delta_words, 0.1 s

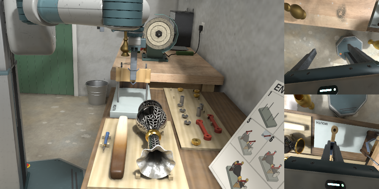R -21 292 1066, 0 100 0, -2 0 100, 10. L -240 159 1628, 0 100 0, 27 0 -96, 128. Base. Camera 1237, 2 33 94, 100 -5 0

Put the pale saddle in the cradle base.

R down 35 tipaway 0 close 2 L right 0 B500500500
